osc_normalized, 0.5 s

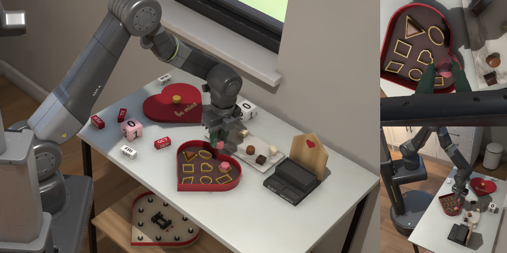R 331 -480 93, 1 0 -100, 61 -79 1, 28. Base. Camera -1076 -381 1360, 76 -1 -65, 4 -100 6

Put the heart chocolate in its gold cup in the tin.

[-0.187, 0.178, -0.146, -0.001, 0.003, 0.294, 0.60, 0.000, 0.000, 0.000]
